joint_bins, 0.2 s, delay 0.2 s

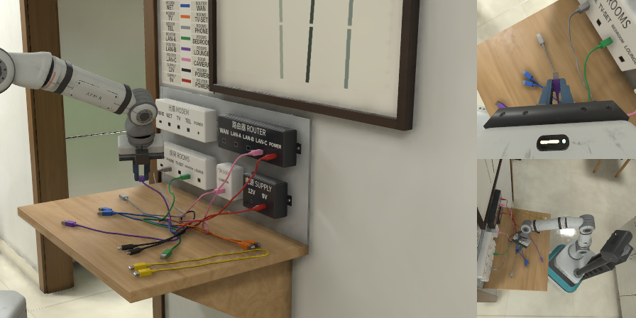R joints -41 13 100 31 56 -79, 401 421 108, -11 47 -87, 97 24 1, 14. Torso joints 264. Base. Camera 754 -1305 564, -6 97 -23, 100 6 0

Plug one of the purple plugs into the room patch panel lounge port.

121 127 128 101 104 199 0 128 128 128 128
